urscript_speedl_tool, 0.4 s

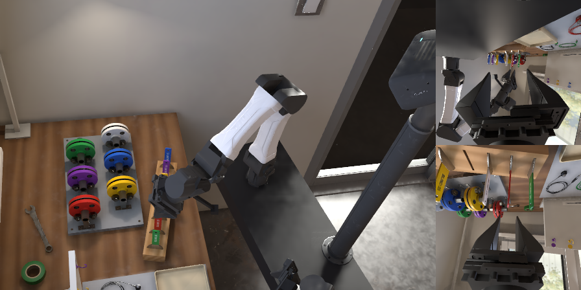R -8 1217 741, -71 71 5, -7 0 -100, 32. L 280 1233 543, -68 43 59, -58 18 -79, 75. Camera 1384, 10 77 63, 99 -13 0

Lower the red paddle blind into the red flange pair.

speedl(in_tool([0.002, 0.008, 0.008, -0.01, -0.02, 0.01]), a=5) # right
rq_move(146) # right
speedl(in_tool([0.000, 0.000, 0.000, 0.00, 0.00, 0.00]), a=5) # left
rq_move(0) # left
